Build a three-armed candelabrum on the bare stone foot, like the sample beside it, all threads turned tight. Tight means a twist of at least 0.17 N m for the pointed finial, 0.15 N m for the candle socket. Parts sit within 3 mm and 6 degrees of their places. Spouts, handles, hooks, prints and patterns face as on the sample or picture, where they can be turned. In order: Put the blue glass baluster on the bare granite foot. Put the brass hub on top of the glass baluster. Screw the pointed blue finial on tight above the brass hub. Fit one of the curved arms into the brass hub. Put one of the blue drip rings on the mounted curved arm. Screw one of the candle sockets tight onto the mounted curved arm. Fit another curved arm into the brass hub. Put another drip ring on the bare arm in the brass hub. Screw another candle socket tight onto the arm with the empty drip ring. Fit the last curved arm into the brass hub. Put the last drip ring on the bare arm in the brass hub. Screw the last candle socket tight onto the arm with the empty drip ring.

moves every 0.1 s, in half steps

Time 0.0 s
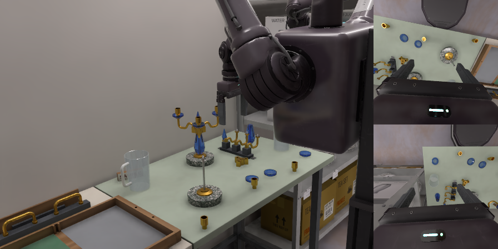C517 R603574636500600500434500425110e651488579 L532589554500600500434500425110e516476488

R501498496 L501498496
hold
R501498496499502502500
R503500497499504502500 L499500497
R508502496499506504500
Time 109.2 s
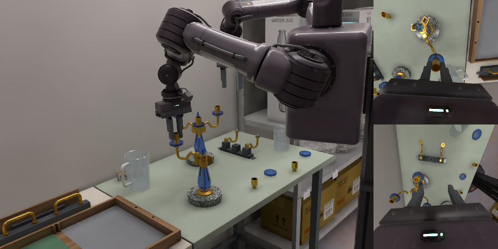C517 R538579628501600500583499444062e611502623 L484604558503600499415502447022e495512487

L501508496501500498500
L502506497
hold
L502498497
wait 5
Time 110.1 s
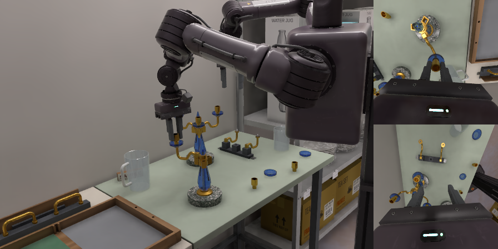C517 R538579628501600500583499444062e611502623 L484604558503600499415502447022e495512487

L502498497502544501500
L502498497503590499500
L502500497503604499500e517476511
L502500497504604501500
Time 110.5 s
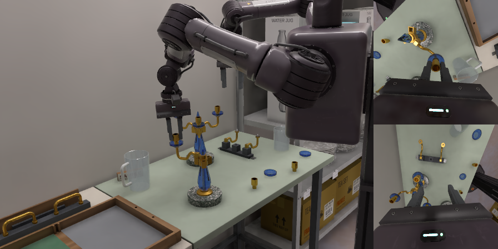C517 R538579628501600500583499444062e611502623 L484604558503600499401503488022e497509488

L502498497504604501500
L501500496503606499500e523476513
L501500496503606499500
L501500498504604501500e512488508
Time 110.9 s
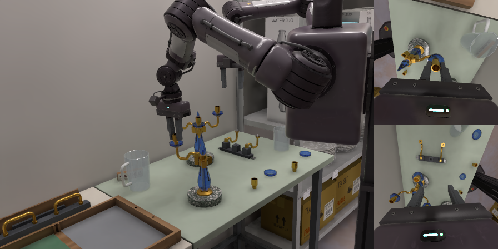C517 R538579628501600500583499444062e611502623 L484604558504600499430503572022e501503490

L501498498504604501500e502500504
L499500497504604501500e499504504
L499500497504604501500e502502504
L499500497504606501500e502502504
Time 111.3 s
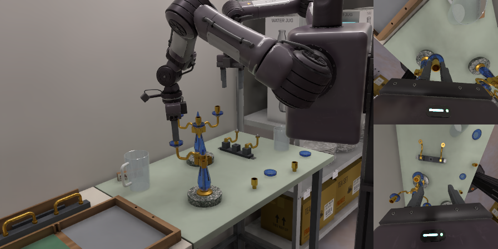C517 R538579628501600500583499444062e611502623 L484604558504600499503501600022e502502490

L501500498504606501500e501504503
L501500498504604501500e498506503
L501500498504606501500e501502503
L499500497504606501500e502500504
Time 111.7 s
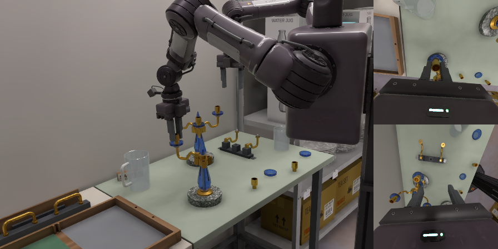C517 R538579628501600500583499444062e611502623 L484604558504600499575498566022e502502490

L499500497504604501500e501502503
L499500497504604501500e501504503
L499500497504606501500e499504502
L501500498504606501500e501502503
